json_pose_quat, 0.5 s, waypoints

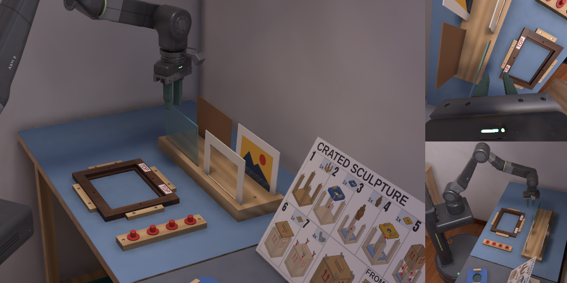R 561 -320 212, -1 0 -100, -97 23 1, 30. Base. Camera -983 -976 905, 85 30 -43, 34 -94 3
{"arm": {"position": [0.561, -0.320, 0.212], "rotation": [0.003, 0.621, -0.783, -0.002], "gripper": 0.030}, "base": [0.000, 0.000, 0.000]}

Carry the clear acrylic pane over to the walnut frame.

{"arm": {"position": [0.639, -0.312, 0.195], "rotation": [0.000, 0.418, -0.908, 0.000]}, "base": [-0.001, 0.000, 0.000]}
